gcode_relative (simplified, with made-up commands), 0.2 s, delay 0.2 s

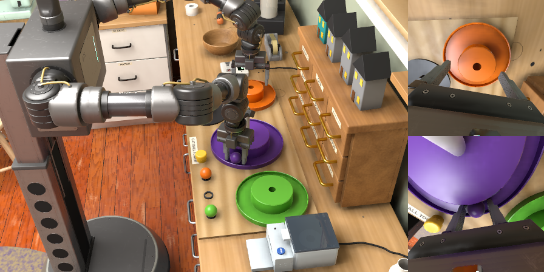R 580 -91 894, 0 0 -100, 91 -42 0, 50. L 656 279 945, 0 0 -100, 99 -17 0, 110. Base. Camera 529 -1305 2020, -3 76 -65, 100 -1 -5

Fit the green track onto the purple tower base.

T1 G91 G1 X0.3 Y-1.4 Z13.1 A0.0 B0.0 C-0.2 S49.7
